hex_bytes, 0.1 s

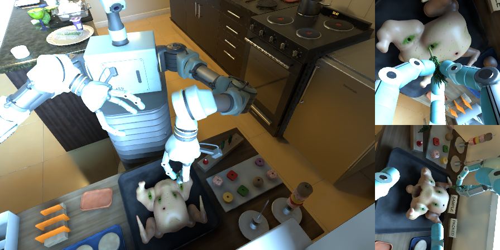R -189 458 463, 77 62 -17, 17 -45 -88, 100, tips 0 -58 147, 50 29 147, -50 29 147. L -46 555 309, -17 96 -24, 32 -18 -93, 9, tips 0 12 146, 11 -6 146, -11 -6 146. Base. Camera 739, -3 74 68, 100 4 0

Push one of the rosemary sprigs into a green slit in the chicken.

8008008008008008004B58008008008008008008008008007F17FB84880E7FC80EFFF800800800800800800800800800800800800
